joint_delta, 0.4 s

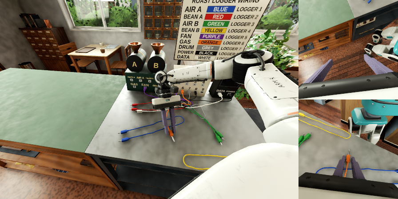R joints 98 49 -118 88 -55 94 -133, 349 -271 858, -59 16 -79, 26 97 0, 25. L joints 94 97 -68 121 -70 98 -22, 327 392 1021, 16 -20 -97, -77 -64 0, 128. Torso joints 323. Base. Head -29 40. Camera 144 -41 1301, 67 -37 -64, -49 -87 0

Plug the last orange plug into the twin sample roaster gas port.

R500500500500500500500475 B500500500
